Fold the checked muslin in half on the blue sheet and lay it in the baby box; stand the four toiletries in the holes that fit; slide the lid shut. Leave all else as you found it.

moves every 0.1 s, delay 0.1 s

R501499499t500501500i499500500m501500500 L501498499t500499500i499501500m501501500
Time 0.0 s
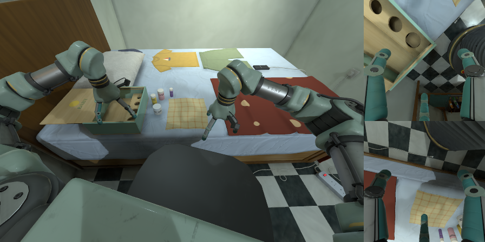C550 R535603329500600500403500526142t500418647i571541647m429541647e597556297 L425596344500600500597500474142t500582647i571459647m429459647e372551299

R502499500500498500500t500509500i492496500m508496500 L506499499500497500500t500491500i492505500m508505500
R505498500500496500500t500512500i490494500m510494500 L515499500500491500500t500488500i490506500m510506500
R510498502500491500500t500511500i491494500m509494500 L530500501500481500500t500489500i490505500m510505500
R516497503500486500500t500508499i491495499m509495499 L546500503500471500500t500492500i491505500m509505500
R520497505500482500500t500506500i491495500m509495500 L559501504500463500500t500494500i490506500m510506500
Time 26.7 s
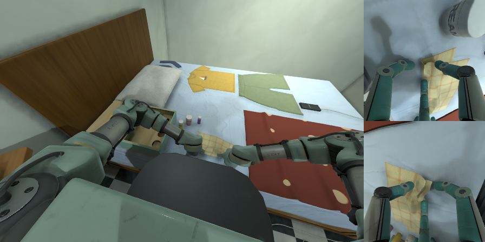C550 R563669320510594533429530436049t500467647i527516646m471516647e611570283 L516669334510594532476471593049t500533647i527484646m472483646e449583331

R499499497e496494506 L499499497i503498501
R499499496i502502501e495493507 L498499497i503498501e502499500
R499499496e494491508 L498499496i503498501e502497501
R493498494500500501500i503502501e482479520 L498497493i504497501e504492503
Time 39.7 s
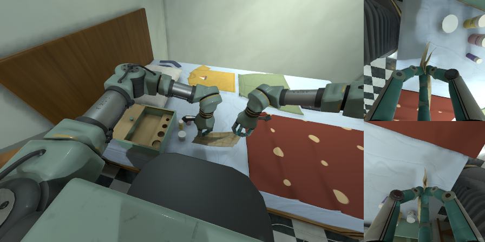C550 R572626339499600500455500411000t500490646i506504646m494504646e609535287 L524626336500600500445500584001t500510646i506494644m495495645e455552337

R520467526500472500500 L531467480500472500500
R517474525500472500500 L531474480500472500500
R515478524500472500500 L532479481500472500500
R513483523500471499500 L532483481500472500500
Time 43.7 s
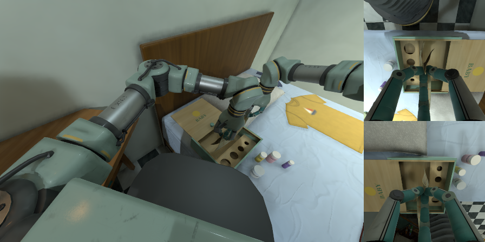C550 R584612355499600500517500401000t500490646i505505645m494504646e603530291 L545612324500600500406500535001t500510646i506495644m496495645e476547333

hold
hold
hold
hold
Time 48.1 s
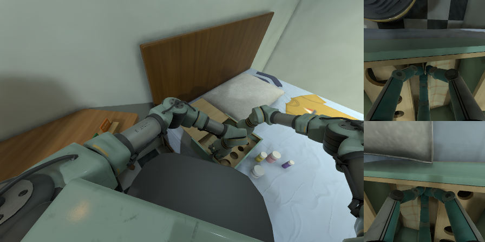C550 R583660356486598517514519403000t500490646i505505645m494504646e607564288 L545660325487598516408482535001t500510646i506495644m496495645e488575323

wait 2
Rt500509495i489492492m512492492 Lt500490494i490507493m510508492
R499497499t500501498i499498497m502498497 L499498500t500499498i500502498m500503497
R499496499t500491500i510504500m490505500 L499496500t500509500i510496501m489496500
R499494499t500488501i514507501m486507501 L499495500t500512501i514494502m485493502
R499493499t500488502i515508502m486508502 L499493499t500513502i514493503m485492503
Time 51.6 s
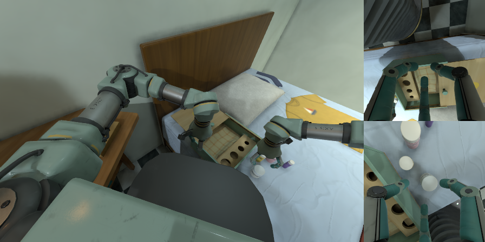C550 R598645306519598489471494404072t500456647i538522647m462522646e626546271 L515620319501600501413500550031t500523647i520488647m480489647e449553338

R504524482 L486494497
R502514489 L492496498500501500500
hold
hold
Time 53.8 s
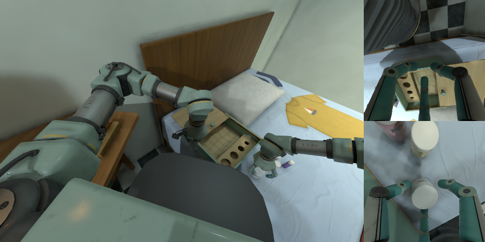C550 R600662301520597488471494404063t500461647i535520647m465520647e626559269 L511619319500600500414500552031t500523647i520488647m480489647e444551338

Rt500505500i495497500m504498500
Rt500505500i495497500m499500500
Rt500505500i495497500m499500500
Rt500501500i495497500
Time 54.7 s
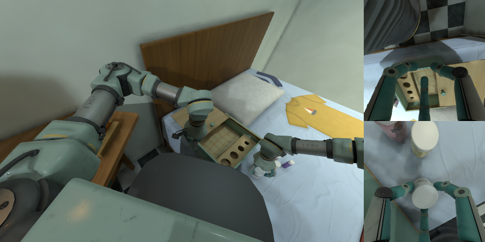C550 R600662301520597488471494404049t500469646i526515646m469518646e626559269 L511619319500600500414500552031t500523647i520488647m480489647e444551338

R499493500i485491494
R499485499
R499470500
R499454499
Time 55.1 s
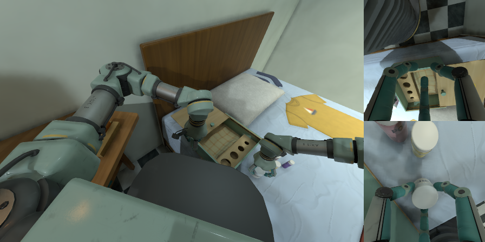C550 R600661301520597488471494404048t500470646i526515646m469518646e626558269 L511619319500600500414500552031t500523647i520488647m480489647e444551338

R499440500e511469486
R498432499e511464485 Le500500500
R492432501500504500500e507465489
R481438503500510500500e497468503 L499499499
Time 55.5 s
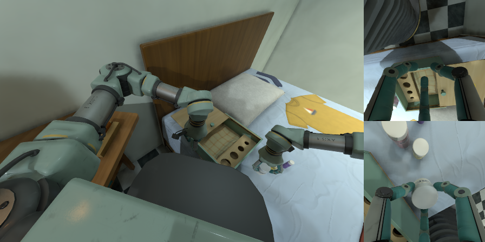C550 R600647301520597489471495404048t500470646i526515646m469518646e629550265 L511619319500600500414500552031t500523647i520488647m480489647e444552338

R464451508500521500500
R445467512499532500500
R431482515499541500500
R422491516500546500500
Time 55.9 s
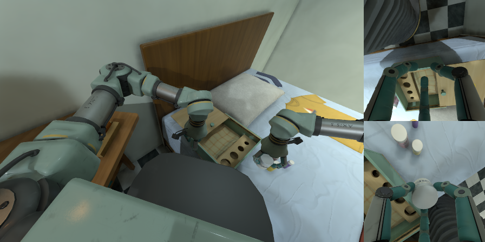C550 R592630303517597486456495410048t500470646i526515646m469518646e627542268 L511619319500600500414500552031t500523647i520488647m480489647e444551338

R422498516500547500500
R426505515500546501500
R440515512500538501500
R460527507
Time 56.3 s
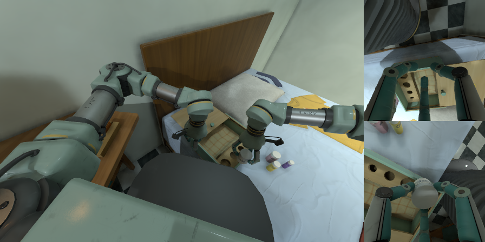C550 R568629308509597479419495441048t500470646i526515646m469518646e617548281 L511619319500600500414500552031t500523647i520488647m480489647e444551338

R479537503500512500500m516489494
R491543501
R497540500
R499532499
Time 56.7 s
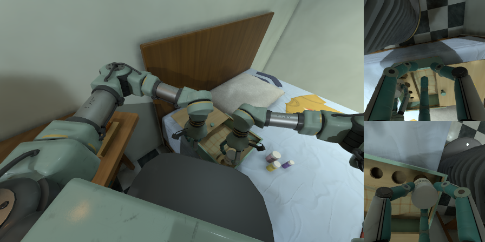C550 R558640310504597477409494460048t500470646i525515646m469517646e611560286 L511619319500600500414500552031t500523647i520488647m480489647e444551338

R500521499
R500511499501500500500
hold
hold
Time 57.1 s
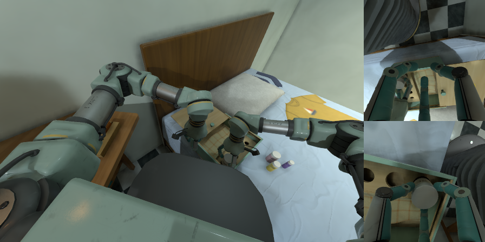C550 R558647309504597477409494460048t500470646i525515646m469517646e610564286 L511619319500600500414500552031t500523647i520488647m480489647e444551338

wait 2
R499500498
R498501498
R497503497i486490494
R497504497
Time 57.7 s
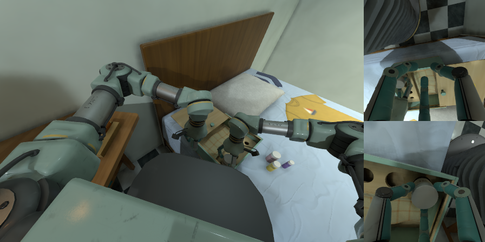C550 R558648309504597478409494460048t500470646i525515646m469517646e610564286 L511619319500600500414500552031t500523647i520488647m480489647e444551338

R498506498
R499506499
R499507499
R499506499
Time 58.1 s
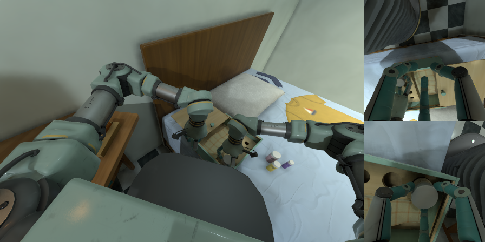C550 R557650309504597478408494460048t500469646i526515646m469517646e609566286 L511619319500600500414500552031t500523647i520488647m480489647e444551338

R499507499
R499507499
R499507499
R499507499
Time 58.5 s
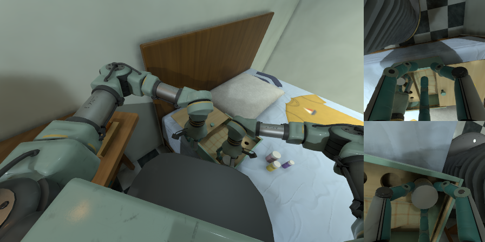C550 R557653309504597478409494460048t500469646i526515646m469517646e609567286 L511619319500600500414500552031t500523647i520488647m480489647e444551338

R499506499
R499506499
R499504499
hold
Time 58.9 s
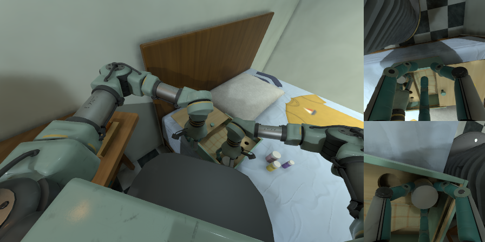C550 R557655309504597478409494460048t500469646i526515646m469517646e608569286 L511619319500600500414500552031t500523647i520488647m480489647e444551338

R500498499
hold
hold
hold
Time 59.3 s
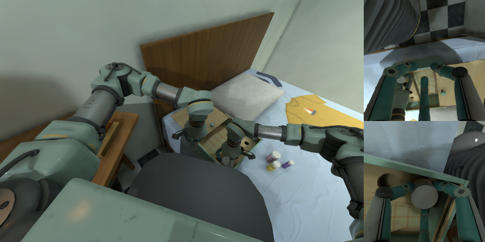C550 R557655309504597478409494460048t500469646i526514646m469517646e608569286 L511619319500600500414500552031t500523647i520488647m480489647e444551338

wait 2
R499499500t500508497i491494497m510494497
Rt500501500i498499500m502499500
Rt500499500i501501500m499501500
Rt500498500i502501500m498501500
Rt500497500i503502500m497502500
Rt500494500i505503500m496502500
Ri505503500
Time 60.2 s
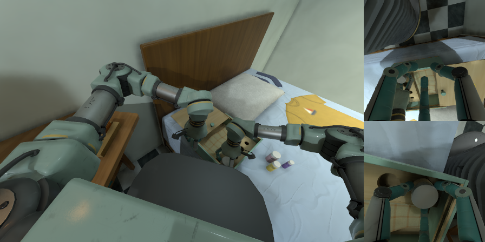C550 R557655309504597478409494460054t500466647i529516647m467519646e608569286 L511619319500600500414500552031t500523647i520488647m480489647e444551338

Rm499500500
Rm501499500
Ri501501500
R500496499i502501500
R500490499
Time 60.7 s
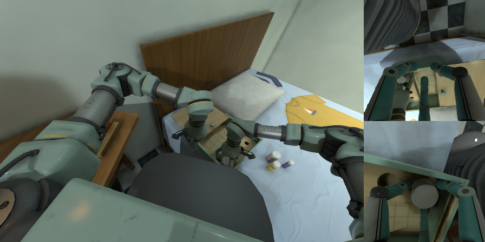C550 R557655309504597478409494460061t500461647i533519646m465519646e608569286 L511619319500600500414500552031t500523647i520488647m480489647e445551338

R500480499i502501500
R500467499i502501500
R504457499
R515453501502502500500
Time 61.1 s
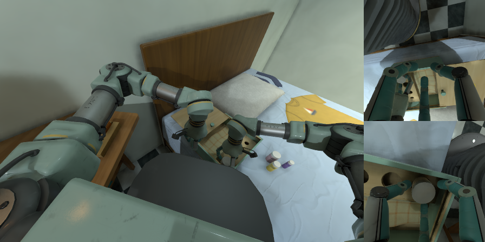C550 R557649309504597478409494460062t500461647i534520646m466519646e609566286 L511619319500600500414500552031t500523647i520488647m480489647e444551338

R531458503503504500500i499500500
R551471506505506500500
R566484509507508500500
R575494510508509500500
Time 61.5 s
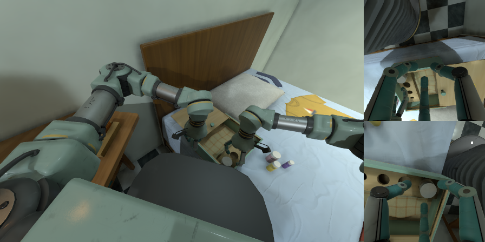C550 R567638310503598481407496463062t500461647i534520646m466519646e616558282 L511619319500600500414500552031t500523647i520488647m480489647e445551338

R579499510508510500500
R580500510508510500500
R581500510508510500500
R580501510509510500500
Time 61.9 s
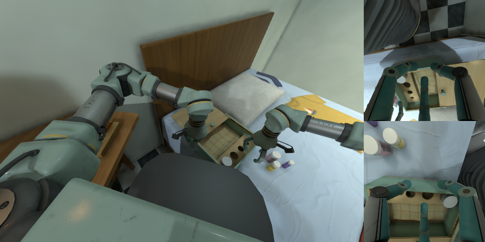C550 R591637314500599489404498473062t500461647i534520646m466519646e627555268 L511619319500600500414500552031t500523647i520488647m480489647e444551338

R578503510509509500500
R572506509507508500500
R563511508505506499500
R552517507
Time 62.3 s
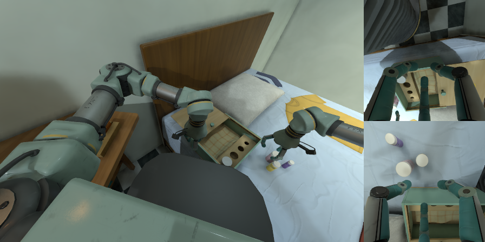C550 R614639318499600497402499482062t500461647i534520646m466519646e633556256 L511619319500600500414500552031t500523647i520488647m480489647e444551338

R541520506502502499500
R530519504
R519514502
R511508501
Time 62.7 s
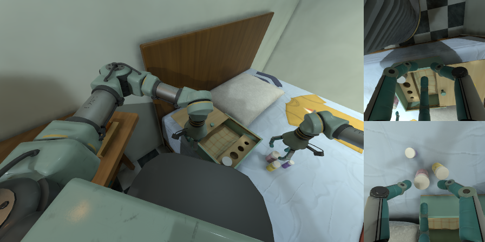C550 R627645320499600499401499485062t500461647i534520646m466519646e634559255 L511619319500600500414500552031t500523647i520488647m480489647e444551338

R504503500
hold
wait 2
R497502498
R496507498501499500500
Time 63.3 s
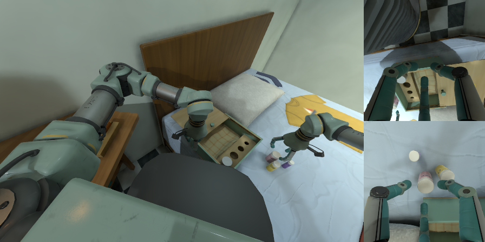C550 R629647320500600500401500485062t500461647i534520646m466519646e633560255 L511619319500600500414500552031t500523647i520488647m480489647e444551338

R495514498e497506504
R497519499
R498520499
R499517499
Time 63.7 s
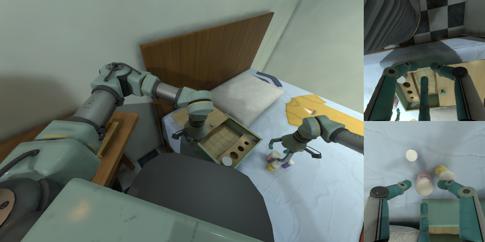C550 R628651320500600500401500484062t500461647i533520646m466519646e633562256 L511619319500600500414500552031t500523647i520488647m480489647e444551338

hold
R499505499i501500500
hold
hold
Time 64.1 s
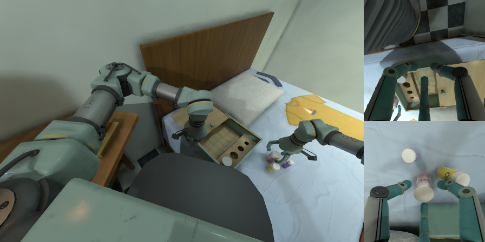C550 R628655320500600500401500484062t500461647i533520646m466519646e632564257 L511619319500600500414500552031t500523647i520488647m480489647e444551338

hold
hold
Rt500505500i496498500m504498500
hold
Rt500505500i496498500
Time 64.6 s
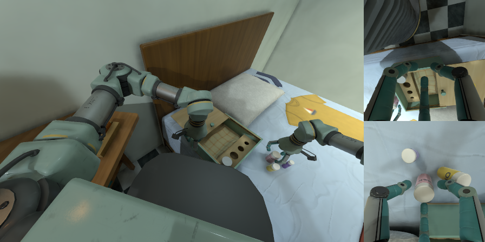C550 R628656320500600500401500484061t500462647i533519646m466519646e632564257 L511619319500600500414500552031t500523647i520488647m480489647e444551338

Rt500505500i496498500m504498500
Rt500505500i496498500
Rt500505500i496498500m504498500
Rt500505500i496498500m504498500
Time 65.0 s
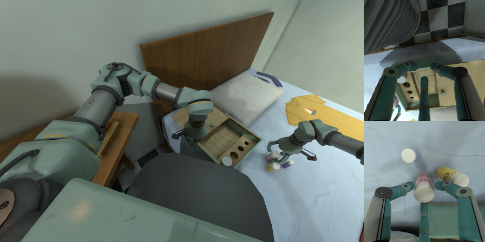C550 R628656320500600500401500484049t500469647i528517646m471516646e632564257 L511619319500600500414500552031t500523647i520488647m480489647e444551338

Rt500505500i496498500
Rt500505500i496498500m504498500
Rt500500499i496498501
R499494499t500503499i497498499m503498499
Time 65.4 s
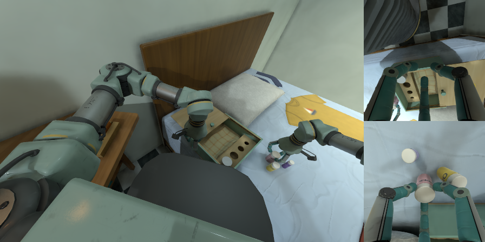C550 R628656320500600500401500484040t500474647i524515647m474515646e632564257 L511619319500600500414500552031t500523647i520488647m480489647e444551338

R499487499t500509497i491494496m509495497
R499475499t500514495i485491493m515492494
R498460500t500514494i485491492m516491493
R494449500t500513495
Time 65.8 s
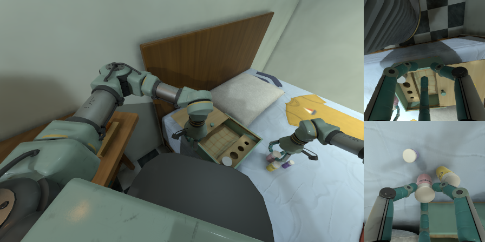C550 R628653320500600500401500484037t500475646i523514646m475514646e632563256 L511619319500600500414500552031t500523647i520488647m480489647e444551338

R487443500
R474443500t500512495
R459447500499501499500
R445453500
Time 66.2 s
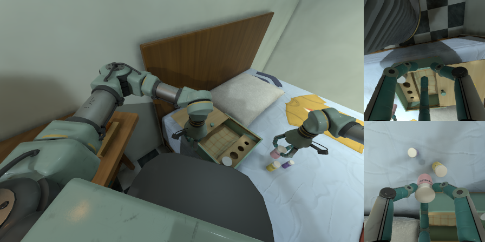C550 R625638320500600501401500484037t500476646i523514646m476514646e635555254 L511619319500600500414500552031t500523647i520488647m480489647e444551338

R436460501
R430469501
R427477501
R425485501e482495535
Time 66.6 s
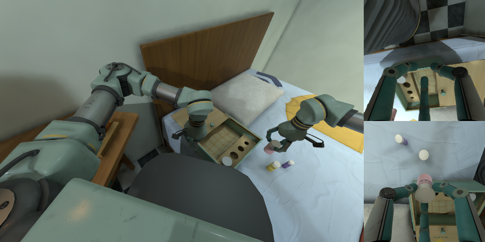C550 R605624321501600500401501485037t500476646i523514646m476514646e633548259 L511619319500600500414500552031t500523647i520488647m480489647e444551338

R423491501e478498537
R426499501e475503540
R433508501e474511538
R448519500e477518531
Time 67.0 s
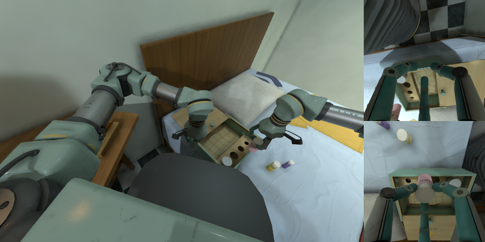C550 R585622321501600500401501485037t500476646i523514646m476514646e628548267 L511619319500600500414500552031t500523647i520488647m480489647e444551338

R467529500e483523521
R483537499e489524512
R493541499
R498537499
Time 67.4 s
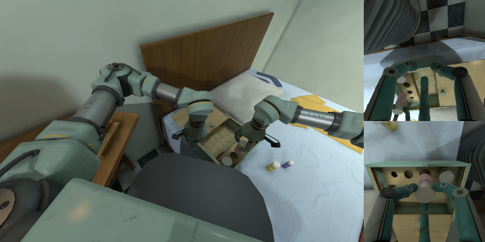C550 R572629321501600499401501485037t500476646i523514646m476514646e622553275 L511619319500600500414500552031t500523647i520488647m480489647e445552338

R499530499
R500520499
hold
hold
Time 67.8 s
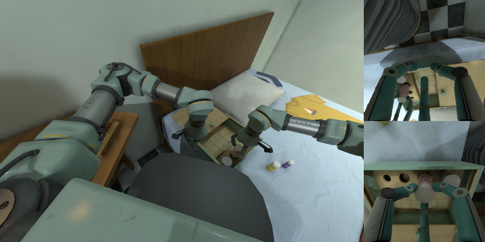C550 R572640321501600499401500485037t500476646i523514646m476514646e621560276 L511619319500600500414500552031t500523647i520488647m480489647e444551338

hold
hold
R499499499
R500501499501500501500
R501503499
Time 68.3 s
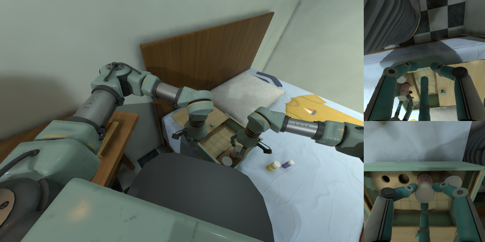C550 R572641321500600500401500485037t500476646i523514646m476514646e621560276 L511619319500600500414500552031t500523647i520488647m480489647e444551338

R502505499502500502500m515490493
R501506500
R500506500
R500506500
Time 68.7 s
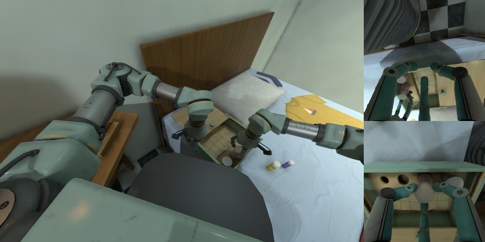C550 R572643321499600501401499485037t500475646i523514646m476514646e622562274 L511619319500600500414500552031t500523647i520488647m480489647e444551338

R500506499
R500506499
R499507499
R499507499
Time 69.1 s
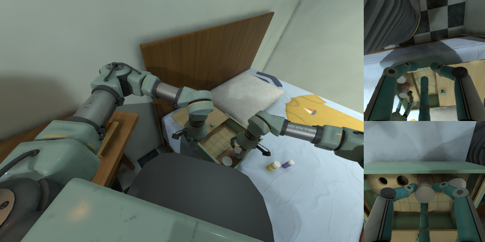C550 R572646321498600501401499485037t500475646i523514646m476514646e621563274 L511619319500600500414500552031t500523647i520488647m480489647e444551338

R499506499
R499506500
R499506500
R499506499
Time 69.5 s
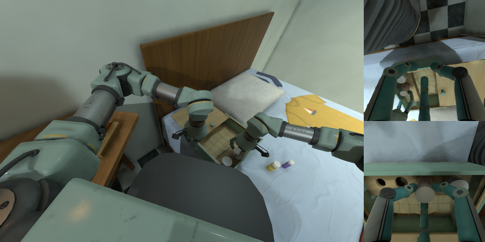C550 R572648321498600501401499485037t500475646i523514646m476514646e621565274 L511619319500600500414500552031t500523647i520488647m480489647e444551338

R499506499
R500506499
R500507500
R500507500
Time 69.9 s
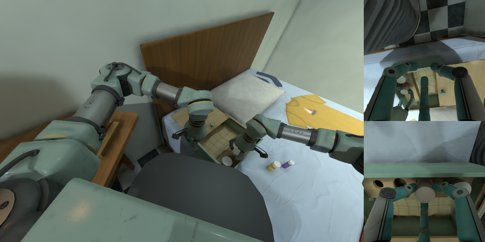C550 R572650321498600501401499485037t500475646i523514646m476514646e621566274 L511619319500600500414500552031t500523647i520488647m480489647e444551338

R499507500
R499506499
R499505499
hold
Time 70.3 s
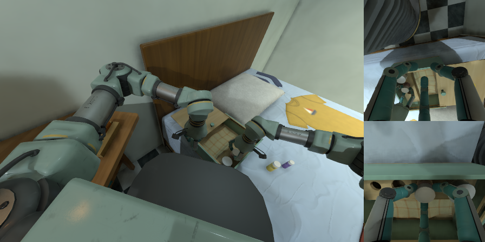C550 R572653321498600501401499485037t500475646i523514646m476514646e620568274 L511619319500600500414500552031t500523647i520488647m480489647e444551338

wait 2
R500501499t500507498i492495497m509495497
Rt500501500i499499500m501499500
Rt500499500i501501500m499501500
Rt500497500i502501500m498501500
Rt500496500i503502500m497502500
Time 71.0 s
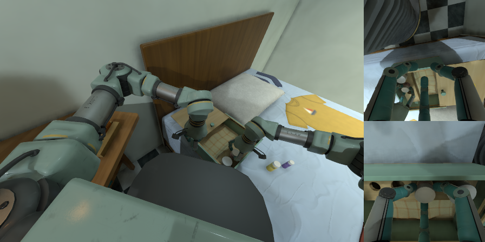C550 R572653321498600502401499485040t500474647i524515646m474515646e620568274 L511619319500600500414500552031t500523647i520488647m480489647e444551338

Rt500493500i504502500m496502500
Ri504502500m496502500
Rm498501500
hold
